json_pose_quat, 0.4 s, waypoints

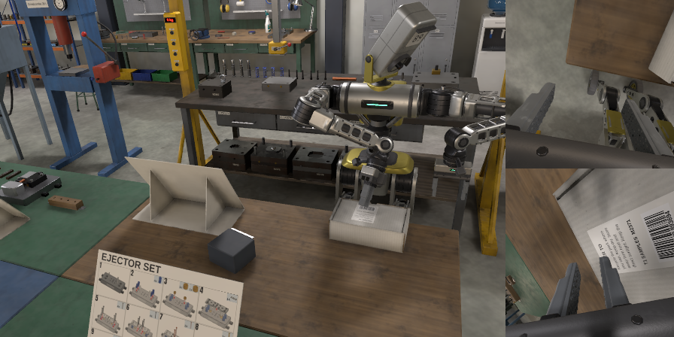R 426 16 139, 55 -17 -82, -78 25 -58, 24. L 300 280 143, 0 0 -100, 0 -100 0, 80. Base. Camera 1690 191 939, -81 -37 -46, -38 92 -8
{"right": {"position": [0.426, 0.016, 0.139], "rotation": [0.181, -0.563, 0.770, -0.242], "gripper": 0.024}, "left": {"position": [0.300, 0.280, 0.143], "rotation": [0.001, -1.000, 0.002, 0.001], "gripper": 0.080}, "base": [0.000, 0.000, 0.000]}

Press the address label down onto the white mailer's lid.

{"right": {"position": [0.359, 0.015, 0.191], "rotation": [0.176, -0.564, 0.769, -0.242], "gripper": 0.086}}
